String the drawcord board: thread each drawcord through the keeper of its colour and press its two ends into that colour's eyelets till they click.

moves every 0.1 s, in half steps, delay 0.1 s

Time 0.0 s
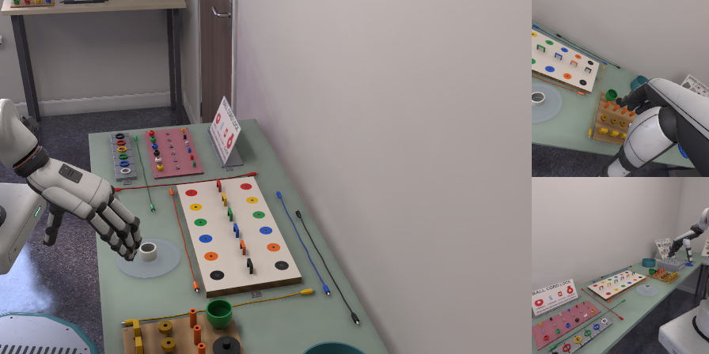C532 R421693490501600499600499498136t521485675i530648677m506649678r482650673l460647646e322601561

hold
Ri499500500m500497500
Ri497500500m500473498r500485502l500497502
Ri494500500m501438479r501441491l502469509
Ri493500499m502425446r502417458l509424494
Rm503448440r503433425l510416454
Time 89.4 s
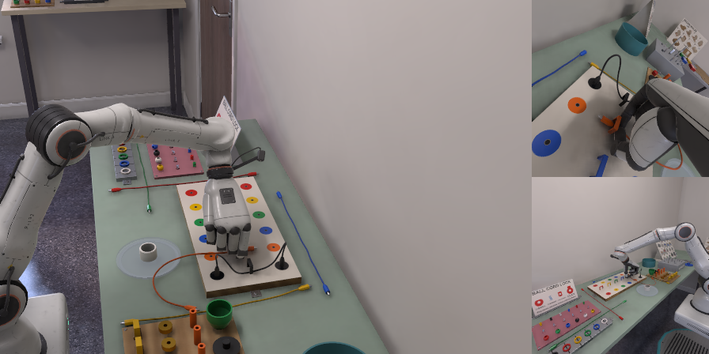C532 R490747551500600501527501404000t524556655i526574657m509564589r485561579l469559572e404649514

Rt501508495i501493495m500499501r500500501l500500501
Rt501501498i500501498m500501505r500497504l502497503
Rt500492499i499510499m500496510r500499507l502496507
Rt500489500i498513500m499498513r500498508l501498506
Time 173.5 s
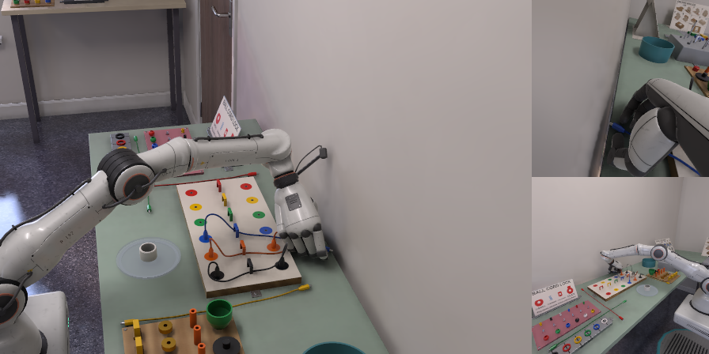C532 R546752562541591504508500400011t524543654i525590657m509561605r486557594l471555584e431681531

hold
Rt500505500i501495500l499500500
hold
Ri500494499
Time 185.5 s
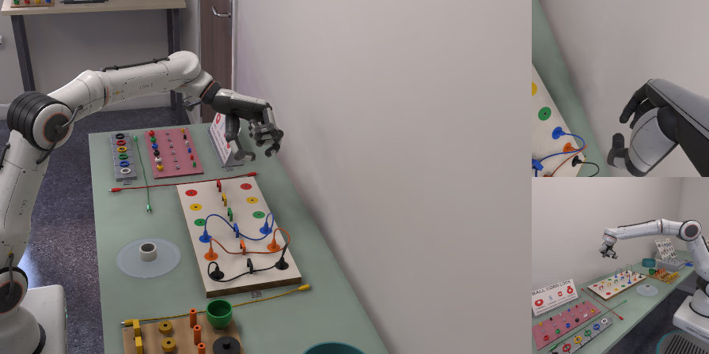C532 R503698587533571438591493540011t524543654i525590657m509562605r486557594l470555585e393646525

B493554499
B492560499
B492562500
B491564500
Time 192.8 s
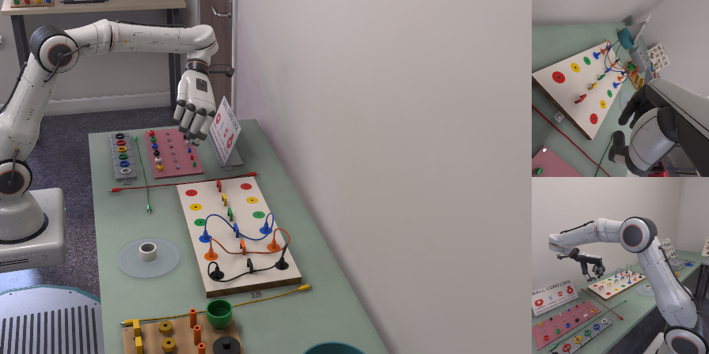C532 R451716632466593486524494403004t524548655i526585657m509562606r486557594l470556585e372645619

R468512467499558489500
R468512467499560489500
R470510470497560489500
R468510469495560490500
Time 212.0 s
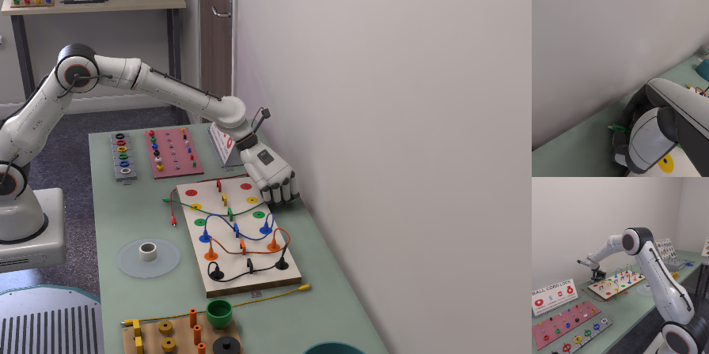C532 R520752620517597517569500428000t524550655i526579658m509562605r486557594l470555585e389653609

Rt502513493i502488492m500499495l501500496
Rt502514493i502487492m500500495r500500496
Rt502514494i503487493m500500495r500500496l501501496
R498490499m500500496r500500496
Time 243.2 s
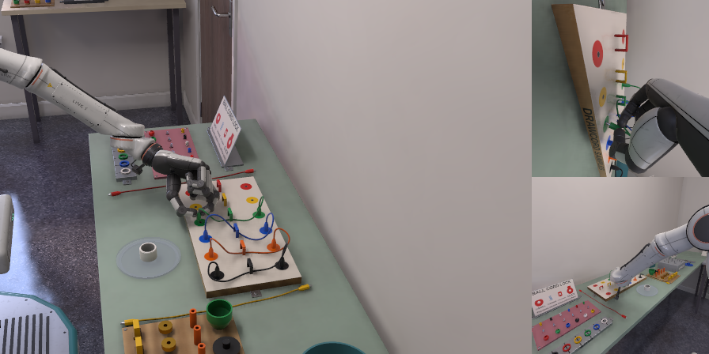C532 R466740578532557425593494535000t525553654i526578656m509564589r485561579l469559572e333641593

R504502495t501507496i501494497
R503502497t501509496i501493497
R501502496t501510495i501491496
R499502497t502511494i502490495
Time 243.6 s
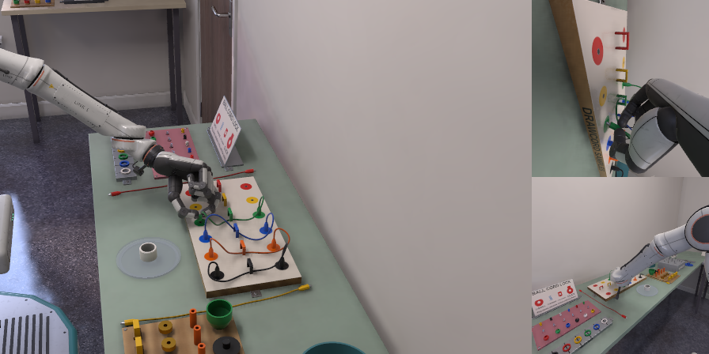C532 R467740577532557425593494535000t525553654i526578656m509564589r485561579l469559572e334641593

R497502501t502513493i502489494
R494502505t502514493
R492502504t502515493i502487494
R492504504
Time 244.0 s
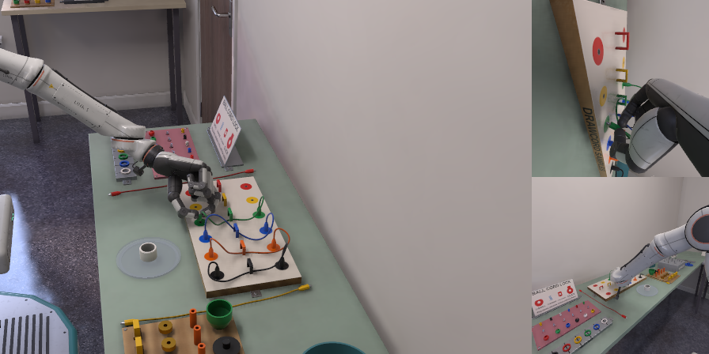C532 R467740578532557425593494535000t525554654i526578656m509564589r485561579l469559572e334641593

hold
hold
hold
R495500503
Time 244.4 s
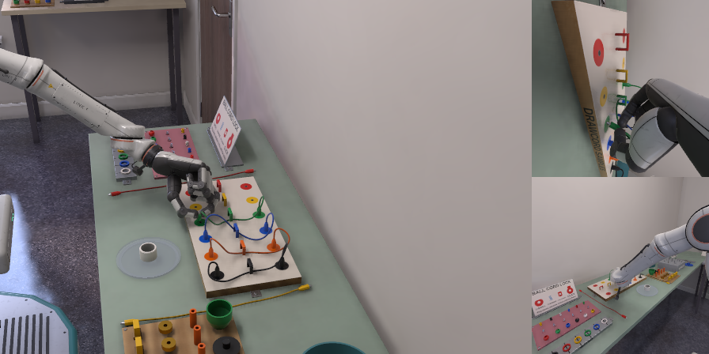C532 R466740578532557425593494535000t524554655i526578657m509564589r485561579l469559572e334641593

R495496503
R495492503
R495488503t502513493i502488494
Rt502508495i502493496r500501499
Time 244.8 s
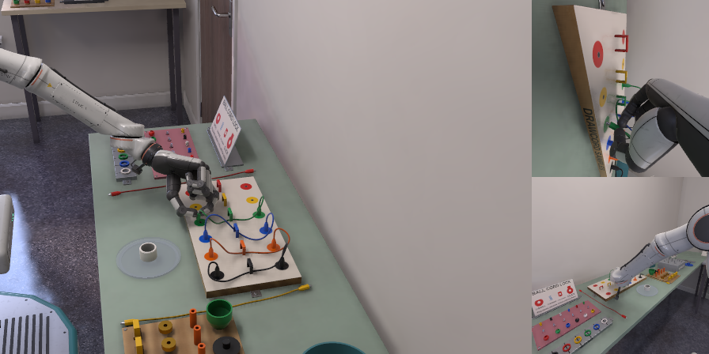C532 R466739579532557425593494535000t525554655i526578657m509564589r485561579l469559572e332640593

Rt501506496i501495497
hold
hold
R497498495i501495498
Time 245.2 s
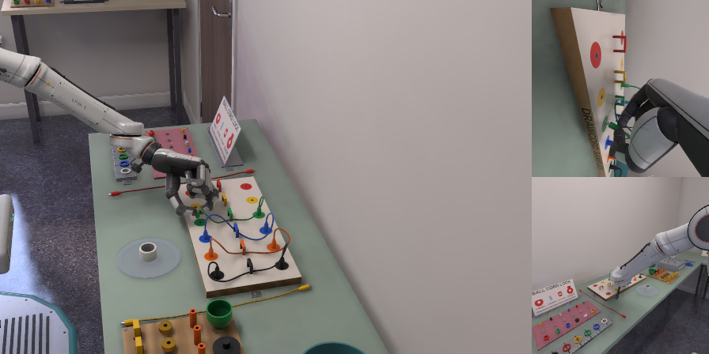C532 R465739579532557425593494535000t525553654i526578656m509564589r486561579l469559572e332640593

R498500493500502500500
R500502494
R502502494
R502502494
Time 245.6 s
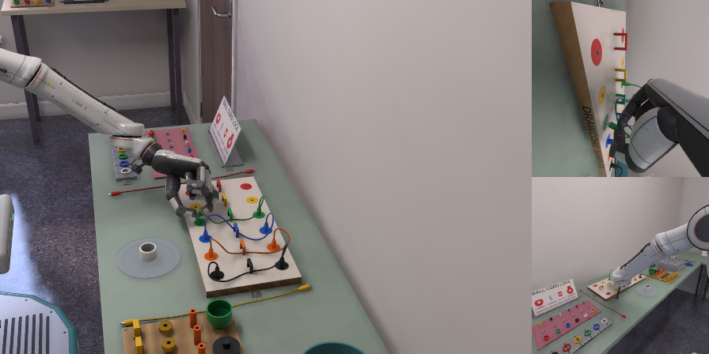C532 R466739578531557424594495535000t525553654i526578657m509564589r486561579l469559572e333641593

R504500495
R504500495
R504500495
R504502495
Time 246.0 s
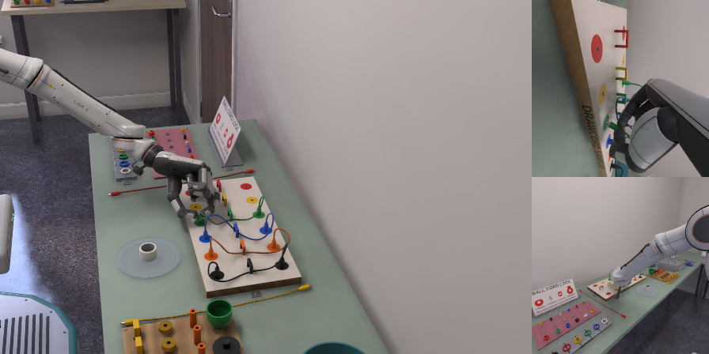C532 R467740577531557424594495535000t525553654i526578657m509564589r486561579l469559572e334641593

R504502495
R501502498
R496500501
R492500504
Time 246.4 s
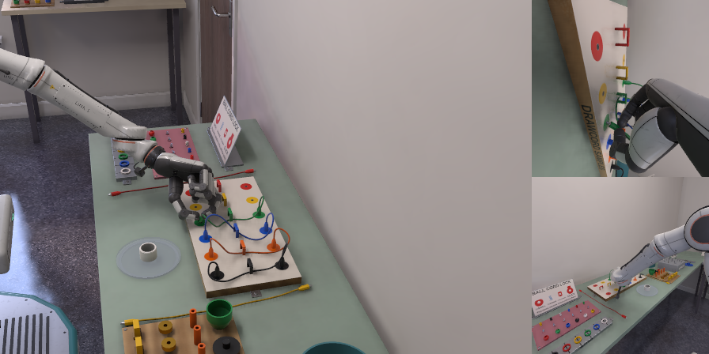C532 R467740576531557424594494535000t525553654i526578657m509564589r486561579l469559572e334641593

R492502504t501509496i501493497
R492502504t501510495i501492496
Rt502511494i502490495
R495502503t502513493i502489494
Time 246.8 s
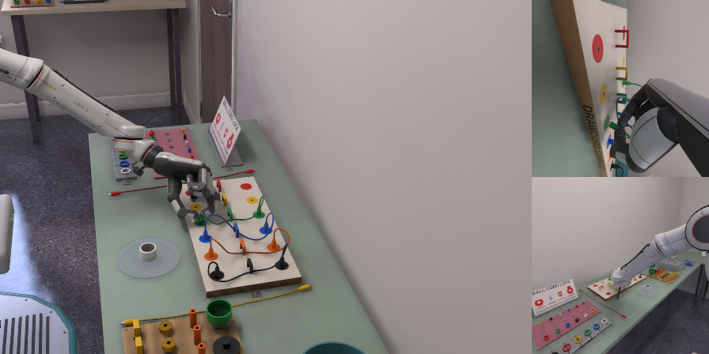C532 R466740577531557424594494535000t525554654i526578657m509564589r486561579l469559572e334641593

Rt502514492i502487493
Rt503515492i503487493
hold
Rt503518490i503484491m500500501r500500501l501500501
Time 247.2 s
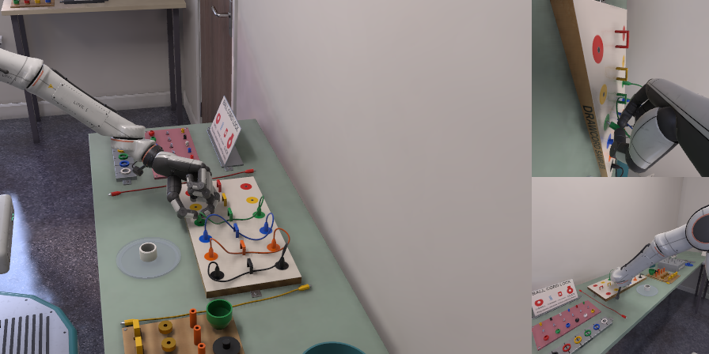C532 R466740577531557424594494535000t525554654i527578657m509564589r486561579l469559572e334641593

R497504503t504525485i504477485
R498502506t504526484i503476484
R498502508t504527484i503475484
R498500508t505527483i505476485r500500499
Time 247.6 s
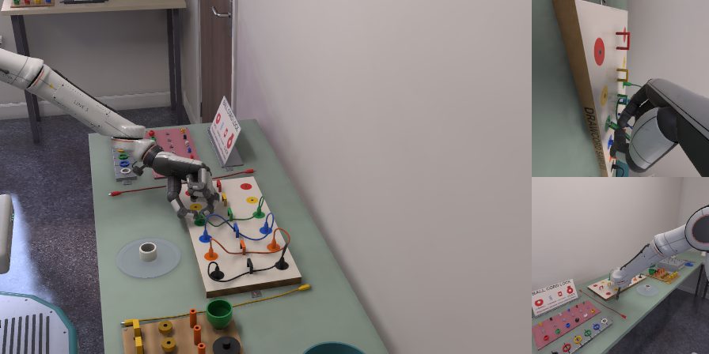C532 R466740578531557424594494535000t524554655i527577656m509564589r486561580l469559573e334641593

R498502508
R498504508
R496508505
R497512503
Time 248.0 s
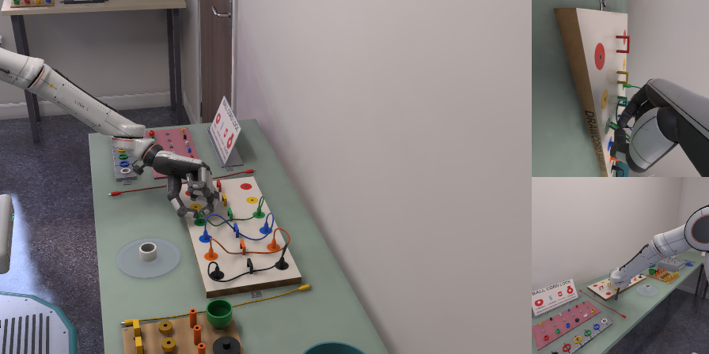C532 R466741579531557424594494535000t524554655i526577657m509564589r486561580l469559572e334641594

R496516501
R493522502
R493526502
R493528502t505526484i505475483m500500499
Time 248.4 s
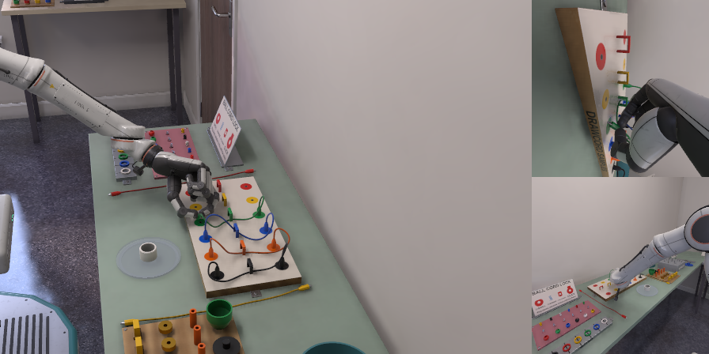C532 R466741579532558425594493534000t523554655i526577657m509564589r486561580l469559572e334641594

R492528506
R494516506
hold
hold
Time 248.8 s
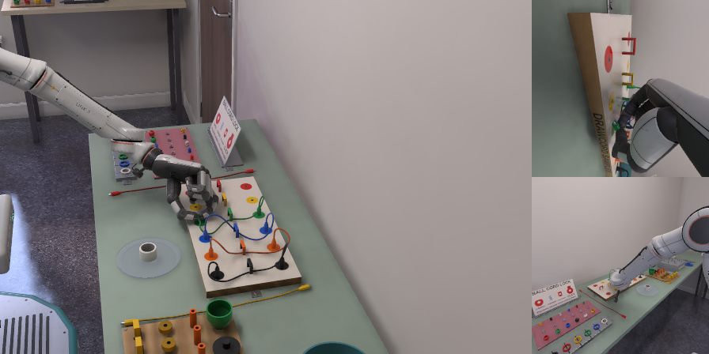C532 R465744580531558425594494534000t521555655i527576656m509564589r486561580l469559572e335642594

hold
R496506499
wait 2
R496500499t504514493i502488493
R498496499500500500500t500499500i500499500
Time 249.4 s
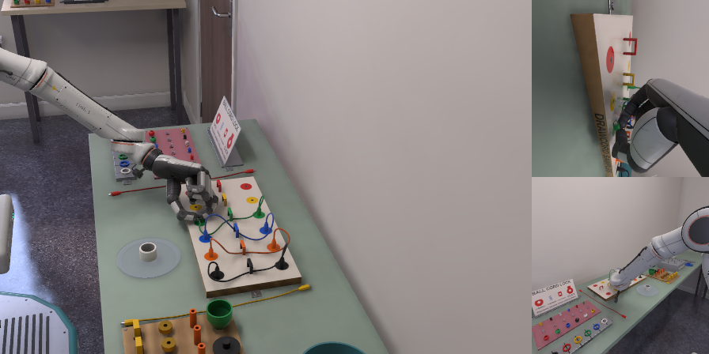C532 R465744580531558425594494534000t521555655i527576656m509564589r486561580l469559572e335642594

R498496499i500501500
Rt500495501i499505501
Rt500496501i499504501
Rt500496500i499503500
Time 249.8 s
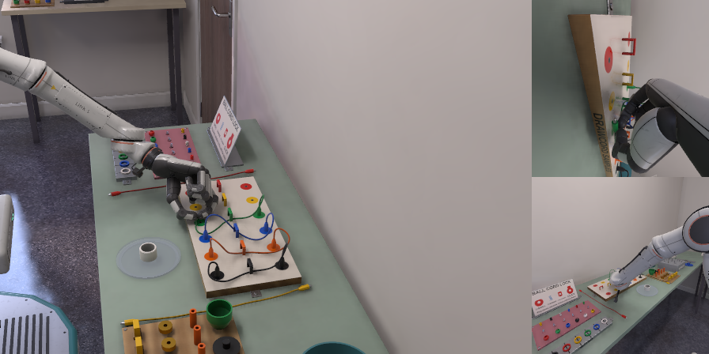C532 R465744580531558425594494534000t521554654i527576656m509564589r486561580l469559572e335642594

Rt501492500i499509500m500498506r500497504l501498503
Rt502491500i498511500m500497510r500495505l501496505
Rt503494500i499509501m500497511r500498508l501498507
Rt502497500i499504501m500500509r500499505l500499505
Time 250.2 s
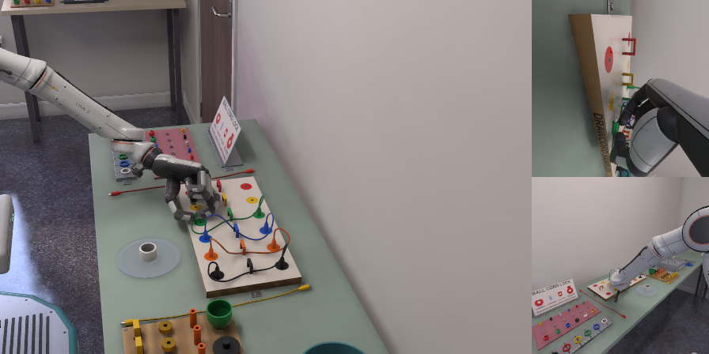C532 R465744580531558425594494535007t522545654i526586656m509562595r486558583l469557575e335642594

Rm500501506r500500504
Rr500500503l501500502
Rt501500500m499500502r500500503l501500502
Rr500500503l501500502
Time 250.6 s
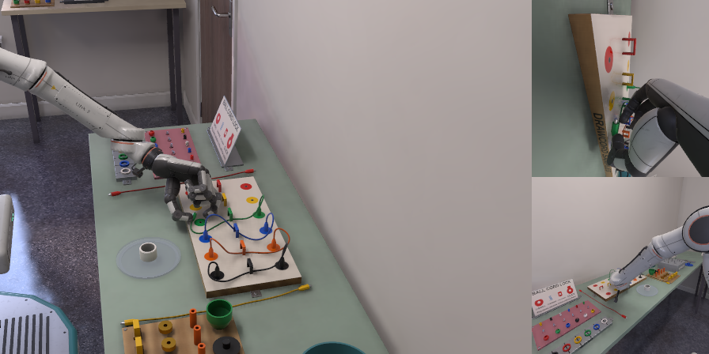C532 R465744580531558425594494534012t524542654i525590657m509562604r486557589l469556581e335642594

Rm500500501r500500503l500500503
R498492499
R497486501
R497480501502502501500t500501500
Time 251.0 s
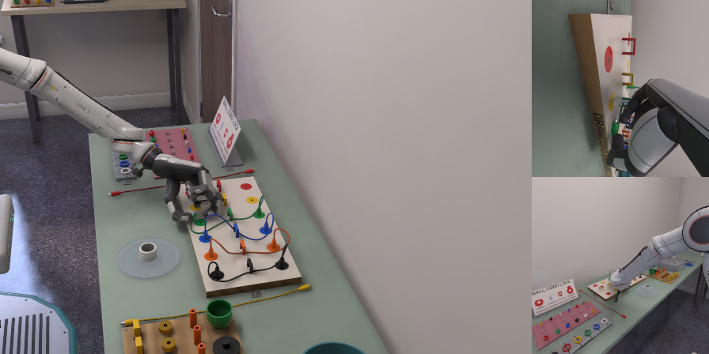C532 R465743580531558425594494534012t525542654i525590657m509561605r486557593l469556584e334641594

R497476501503504503500
R496474501509508505500
R494474498519514508500
R493474496526520512500
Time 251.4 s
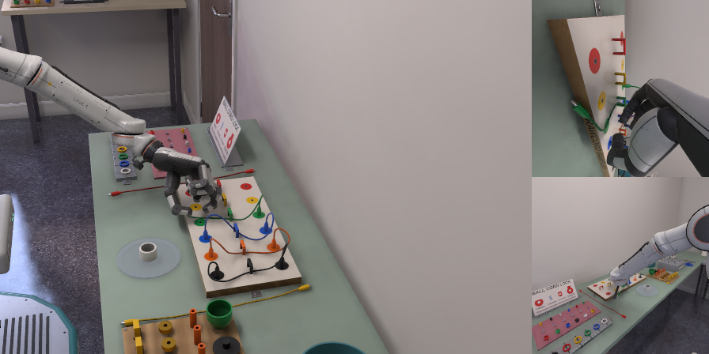C532 R464738580526563426595495530011t525543654i525590657m509561605r486557593l469556584e332640593

R491474495529522513500
R490480497526520510500
R494486500519514508500
hold
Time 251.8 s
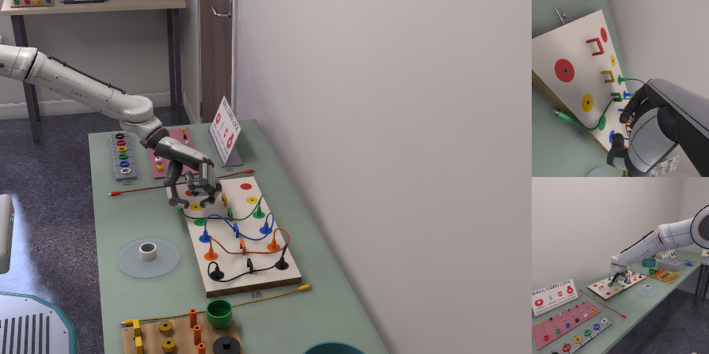C532 R462735580510577438599499515011t525543654i525590657m509561605r486557593l469556584e331640592

R498496499502502501500
hold
hold
R494500498510492501500t500503500i501496500
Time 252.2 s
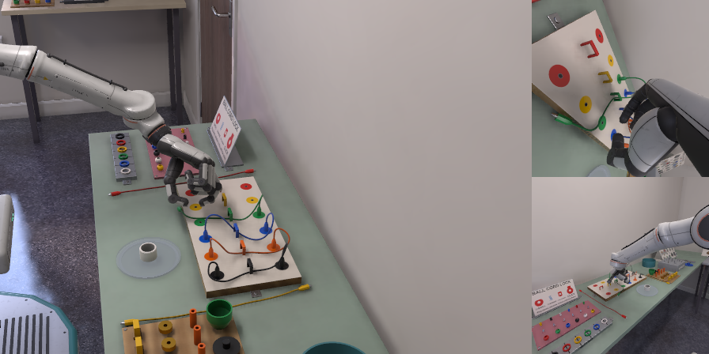C532 R462734581508579439599500513011t525543654i525590657m509561605r486557593l469556584e331640592

R490502497518484503500t500504500i501495500
R490500497518484503500t499504500i500496500
R492502498516486503500t500499500i499500500
R492502498516486503500t500503499i500495498m500500499r500500499l501500499
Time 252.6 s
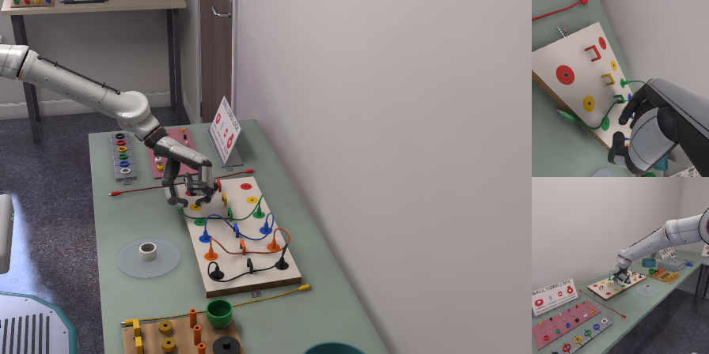C532 R461735581512586450597500525006t524547654i525586657m509561605r486557593l469556584e327638589

R492502498516486503500t500501500i500499500m500500501r500500501l501500500
R494500498516486503500t500502499i500497499m500501500r499500500
R494500498515486505500t500501501i500501501m500501501r500500501
R494502498515488505500
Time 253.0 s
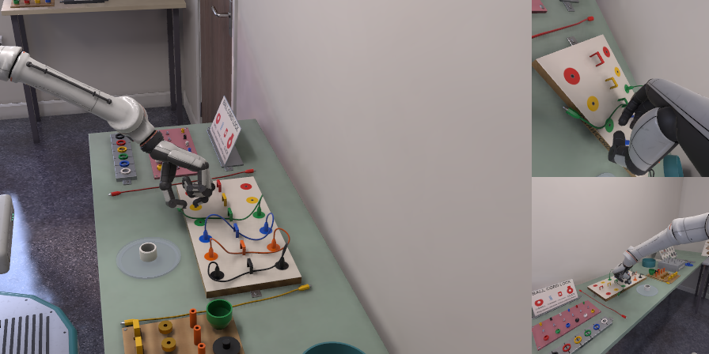C532 R460736582515591461593500535003t524548654i525584656m509562605r486557594l470556584e325638587

R494502498515488505500
R494502498515486507500
R494502500515486507500
R494502500515488507500
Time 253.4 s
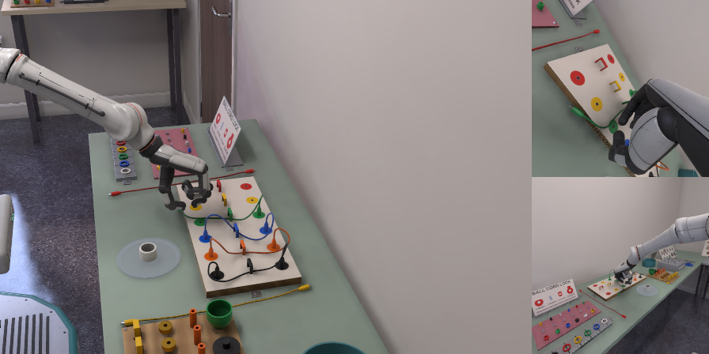C532 R459737582514595472589500545003t524549655i526584657m509562605r486557594l470556584e326638585

R494502500515486507500
R492502498516484509500
R492504498517482512500
R492504500519480512500
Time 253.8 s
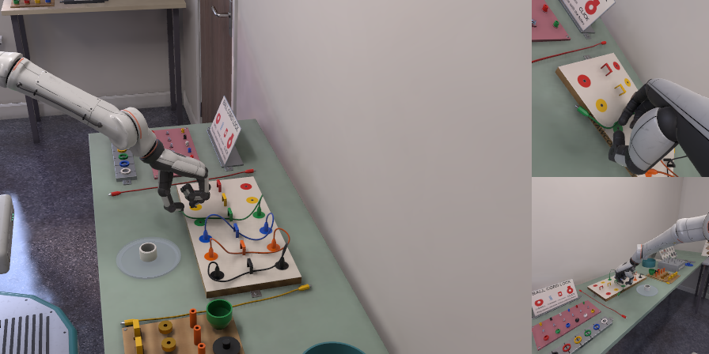C532 R457738582511598483584500554003t524549655i526584657m509562605r486557594l470556584e328639583

R492504500519480512500
R492504500519480514500
R492504500517480514500
R494502498510488509500
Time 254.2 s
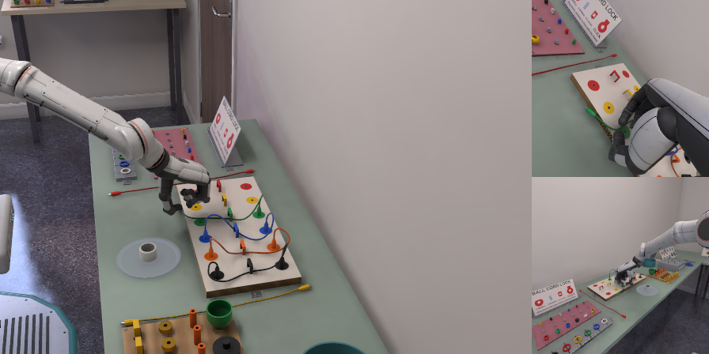C532 R456739583503600498573499568003t524549655i526584657m509562605r486557594l470556584e337642578

hold
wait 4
R497498501
hold
hold
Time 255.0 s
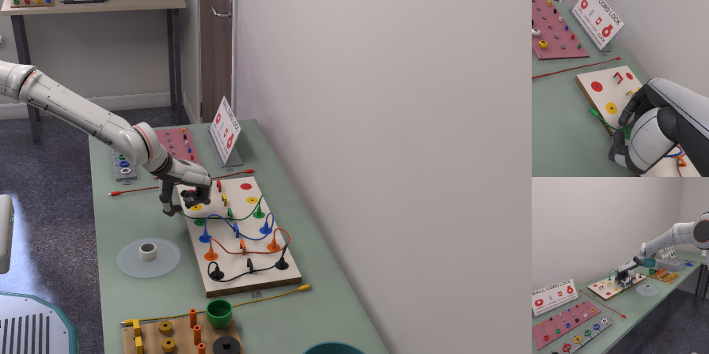C532 R455739583501600500573499569003t524549655i526584657m509562605r486557594l470556584e338643577

hold
R500506506
R502514513
R503520516
R503522511
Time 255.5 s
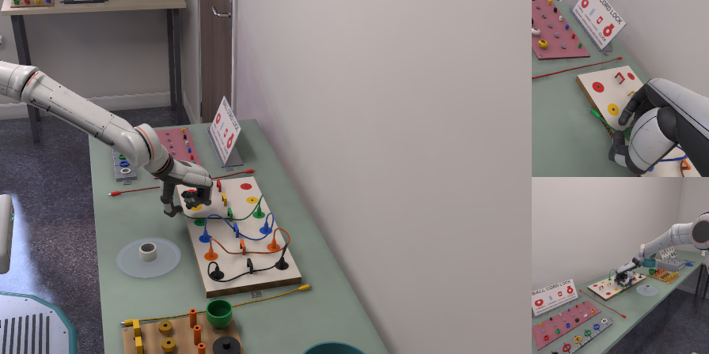C532 R456742585501600500573500569003t524549655i526584657m509562605r486557594l470556584e339643578

R500520506
R499518502
R497514501
R497510501
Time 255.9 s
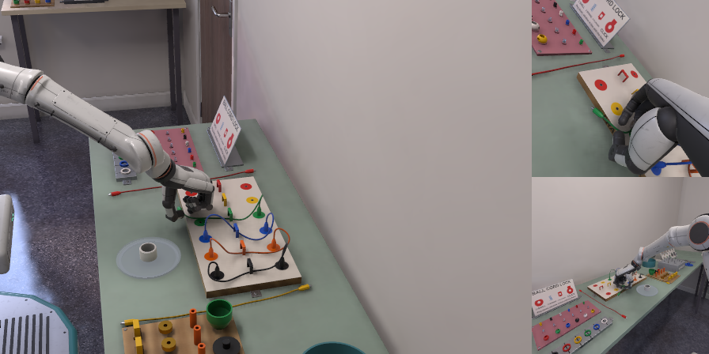C532 R456747587501600500573500569003t524549655i526584657m509562605r486557594l470556584e341644578

hold
R498502499
Ri499501500
hold
Rt500503500i500498501
Rt500505500i500496501
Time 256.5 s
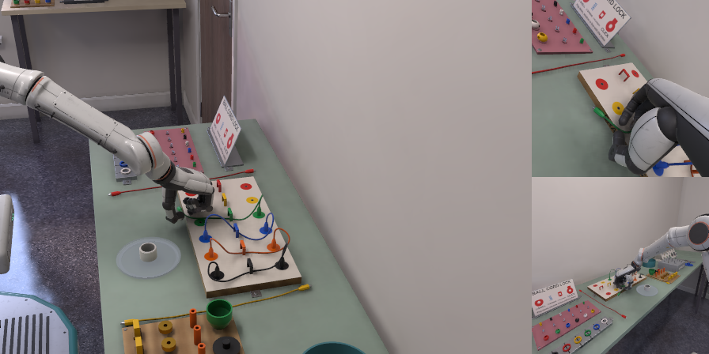C532 R456747587501600500573499569003t524549655i525584656m509562605r486557594l470556584e341645578

Rt500505500
Rt500504500i501495501
Rt500504500i501495501
Ri501495500
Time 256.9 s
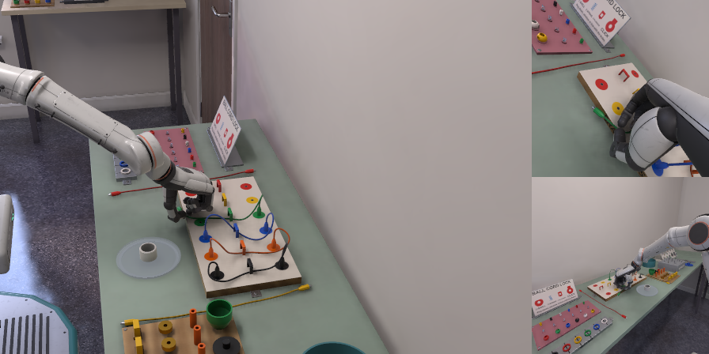C532 R456747587501600500573499569000t525555655i527578657m509562605r486557594l470556584e341645578

R496500499t500504500i500495500
R496496499t500504500i500495500
R492492498500498500500t500505499
R489490495500488500500t500503497i500497498
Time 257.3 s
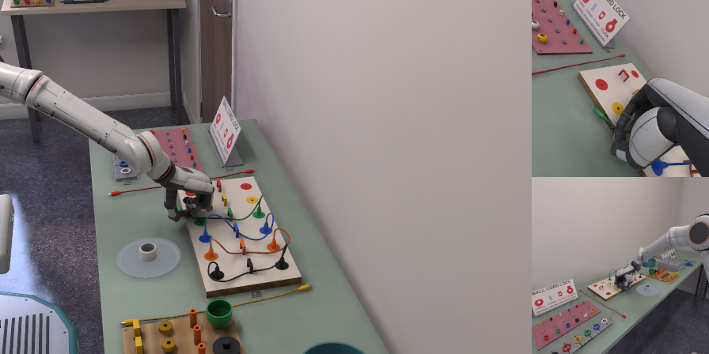C532 R456746587501600500572499569000t524557657i526575658m509562605r486557594l470556584e341644578

R485490489500476500500t501508496i501493496m500500497r500500497l500500498
R483496486500470500500t501511494i502490494m500499495r500500496l501500496
R481498486502468501500t501512494r500500496
R481500488501466503500i502490494m500500495r500500496l501501496
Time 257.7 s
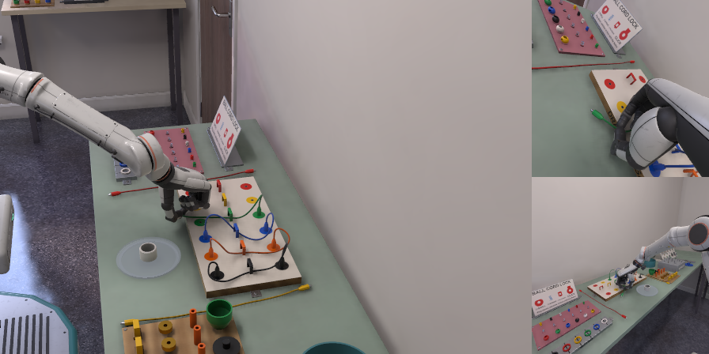C532 R453745584502600500556499583000t524557656i526575657m509562601r486557590l470556581e343646576

R481500486499466502500m500500495r500500496l501501496
R481500486499466502500m500500496r500500496
R481502488501470503500m500500496r499501496l500501497
R484508491501476503500m500500496r499501496l500501497
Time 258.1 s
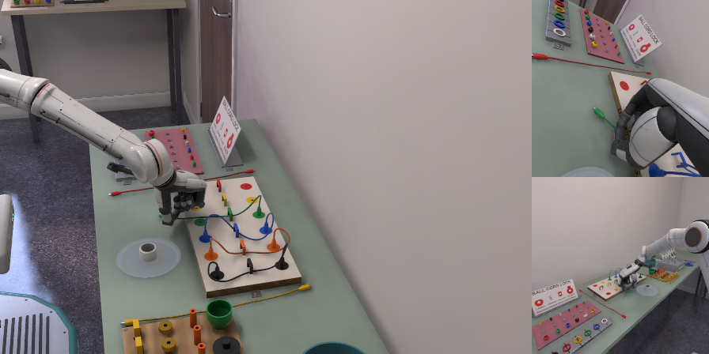C532 R449746582502600500536499593000t524557656i526575657m510562596r487557586l471557577e346648574

R488516492499484502500m500500496r500501496l500501497
R492516493500490500500m500501496r500501497l500501497
R495514496r500502498
R496506499499498502500m499502498r499502498l500501499
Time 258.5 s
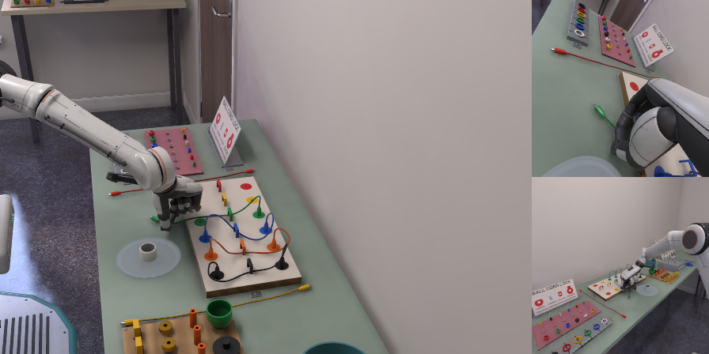C532 R447749580501600500525499597000t524557656i526575657m510563590r486558581l469559573e349650572

Rr499502499l500501499
R497498501500500500500r499502499
R498498499
hold
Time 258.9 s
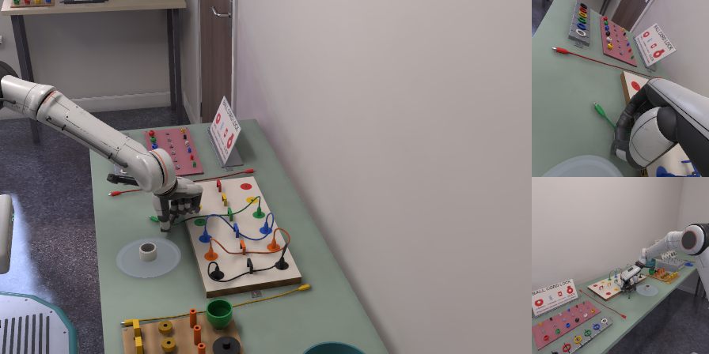C532 R447750580501600500525500597000t524557656i526575657m509564589r485561580l469560572e350651572

hold
hold
Rt501511494
Rt501504496i501497496m500500503r500499502l501498503
Rt500494498i499508498m500498509r500497509l502496505
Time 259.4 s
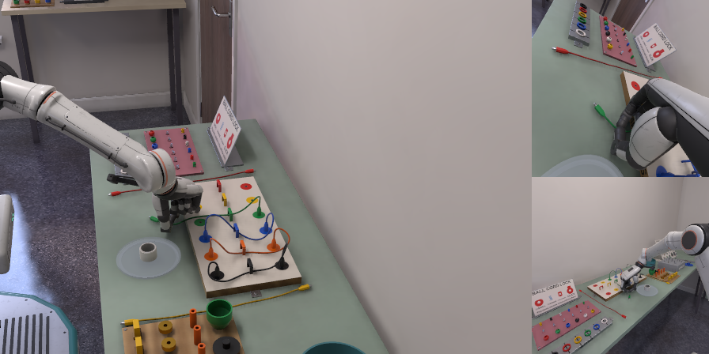C532 R447750580501600500525500597000t524557656i526575657m509564589r485561580l469560572e350651572

Rt500487500i498514500r500498508l501498508
Rt500486501i498514501m500499511r500499505l500499505
Rt500492501i499507501r500500503l500499503
Rm500499505r500500503l500500502
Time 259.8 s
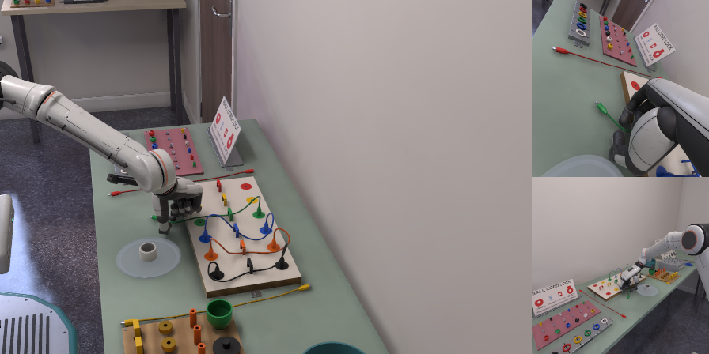C532 R447750580501600500525500597008t525546655i525588657m509562600r486558588l469557580e350651572

Rm500500503r500500503l501500502
Rr500500503l501500502
Rm500501501l501500502
R498496499r500499502l501500502
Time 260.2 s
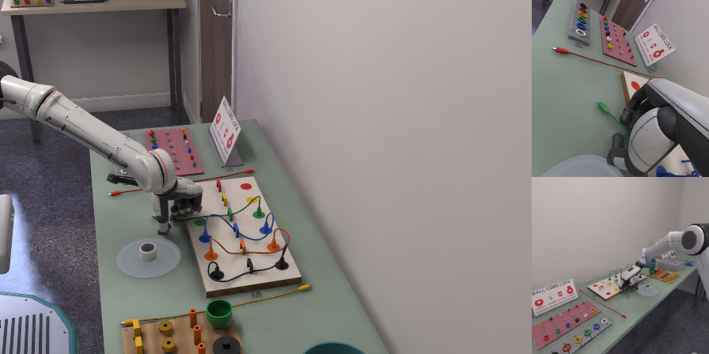C532 R447750580501600500525500597011t524543655i525590657m509561605r486558592l470556583e350651572

R498488499
R497478501500502500500
R494470500502510507500
R490470497504518514500
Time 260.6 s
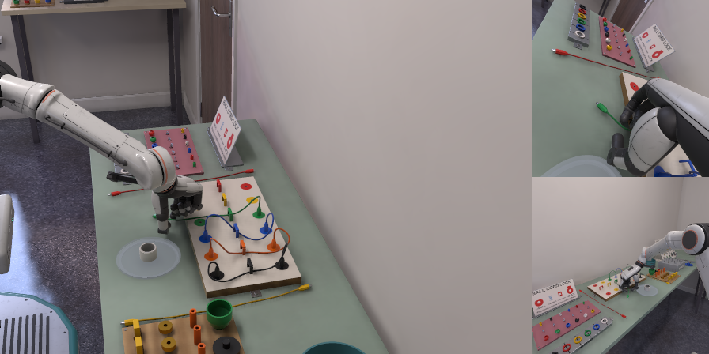C532 R447748580501600500525500597011t524543655i525590657m509562605r486557594l470556584e349650572

R485480495507528519500
R478492495511538524500
R475498494515540526500
R475502492514538523500
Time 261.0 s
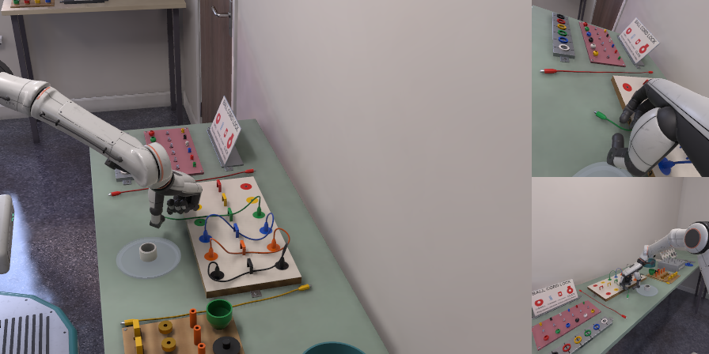C532 R442743580485598509549499587011t525543655i525590657m509562605r486557594l470556584e347649571

R479510493511532518500
R486516498509522511500
R492512500
R496502501
